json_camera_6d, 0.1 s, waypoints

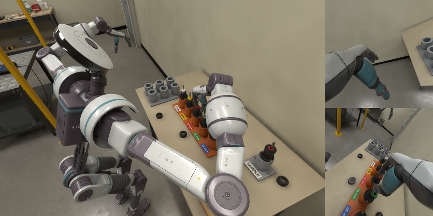R 208 -12 972, 12 71 69, -40 -61 69, 21, tips 22 29 153, 23 87 154, 9 54 86. L -334 -511 1467, 10 73 68, -74 51 -44, 119, tips 22 14 152, 30 -130 154, 6 -130 154. Camera 916, -10 -73 -68
{"right": {"position": [0.208, -0.012, 0.972], "rotation": [-0.911, 0.354, -0.212, -0.397, -0.606, 0.689], "gripper": 0.021, "thumb": [0.022, 0.029, 0.153], "index": [0.023, 0.087, 0.154], "middle": [0.009, 0.054, 0.086]}, "left": {"position": [-0.334, -0.511, 1.467], "rotation": [0.660, 0.459, -0.595, -0.745, 0.505, -0.436], "gripper": 0.119, "thumb": [0.022, 0.014, 0.152], "index": [0.030, -0.130, 0.154], "middle": [0.006, -0.130, 0.154]}}

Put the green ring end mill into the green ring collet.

{"right": {"position": [0.205, 0.071, 0.912], "rotation": [-0.816, 0.460, -0.351, -0.568, -0.525, 0.633], "gripper": 0.023, "thumb": [0.022, 0.028, 0.153], "index": [0.023, 0.088, 0.154], "middle": [0.009, 0.055, 0.092]}, "left": {"position": [-0.334, -0.512, 1.466], "rotation": [0.660, 0.460, -0.593, -0.744, 0.506, -0.436], "gripper": 0.119, "thumb": [0.022, 0.014, 0.152], "index": [0.030, -0.130, 0.154], "middle": [0.006, -0.130, 0.154]}}
